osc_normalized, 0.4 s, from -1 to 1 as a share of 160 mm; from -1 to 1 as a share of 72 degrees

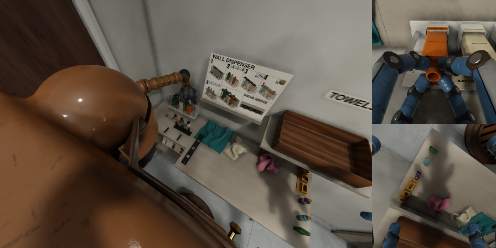R 487 -454 468, 0 0 -100, 0 100 0, 195, tips 0 -110 179, 109 0 179, 0 109 179, -109 0 179. L 671 600 185, 18 -3 -98, -82 54 -17, 23, tips 0 21 177, 21 0 177, 0 -21 177, -21 1 177. Base. Head 45 53. Camera 88 53 946, 42 42 -80, 71 -70 0

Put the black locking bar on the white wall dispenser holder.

[0.000, 0.000, 0.000, 0.000, 0.000, 0.000, -1.00, 0.000, 0.000, 0.000, 0.000, 0.000, 0.000, 0.000, 0.000, 0.000, 0.000, 0.000, 0.000, -0.014, -0.005, 0.069, -0.001, 0.000, -0.003, 0.46, 0.000, 0.105, 0.010, 0.108, 0.000, 0.011, 0.000, -0.108, 0.011, -0.108, -0.006, 0.011, 0.000, 0.000, 0.000, 0.000, 0.000]
